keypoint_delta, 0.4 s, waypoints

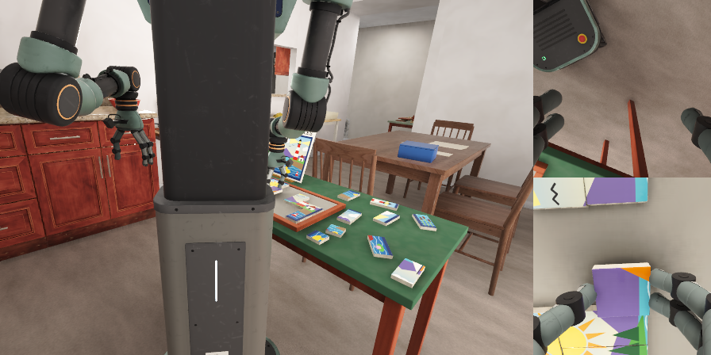R 49 380 1014, 0 100 0, -72 0 -70, 44, tips 0 -30 146, 12 30 147, -12 30 147. L -409 237 841, 0 100 0, -94 0 35, 103, tips 0 61 145, 12 -59 147, -12 -59 147. Base. Camera 422, 2 32 95, 100 -5 0

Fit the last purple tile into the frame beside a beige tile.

R501512501486500492508500512t500509498i500493499m500493499 L500500500496500502504500499t500500500i500500500m500500500 B500500500
